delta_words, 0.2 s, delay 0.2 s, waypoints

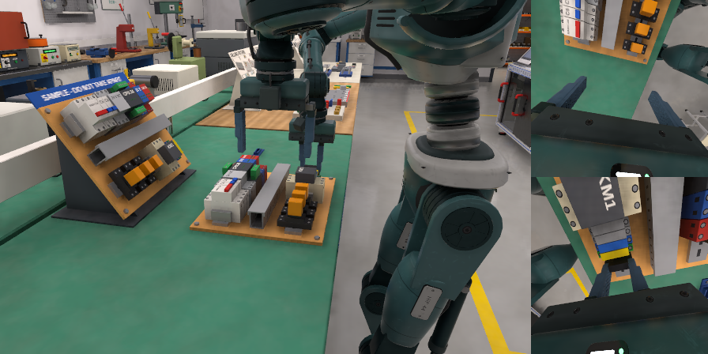R 117 361 978, 0 100 2, -97 0 24, 31. L 15 218 689, 0 100 0, 97 0 -24, 110. Base. Camera 420, 0 37 93, 100 0 0

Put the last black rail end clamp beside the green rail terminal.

R right 0 close 9 L right 0 ccw 1 B500500500
